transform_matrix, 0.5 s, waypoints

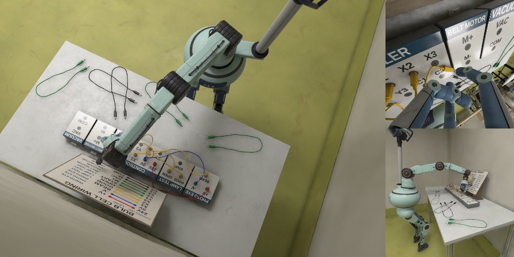R 441 -441 96, -47 -19 -86, -79 -35 51, 33, tips 0 28 103, 19 11 147, -19 11 146. Base. Camera 809 -206 1531, -31 8 -95, -9 99 11
matrix: 0.398 -0.786 -0.473 0.441 -0.917 -0.348 -0.194 -0.441 -0.012 0.511 -0.860 0.096; gripper: 0.033; thumb: 0.000 0.028 0.103; index: 0.019 0.011 0.147; middle: -0.019 0.011 0.146
base: 0.000 0.000 0.000

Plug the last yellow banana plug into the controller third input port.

matrix: 0.414 -0.781 -0.468 0.432 -0.910 -0.361 -0.203 -0.438 -0.010 0.510 -0.860 0.060; index: 0.020 0.012 0.146
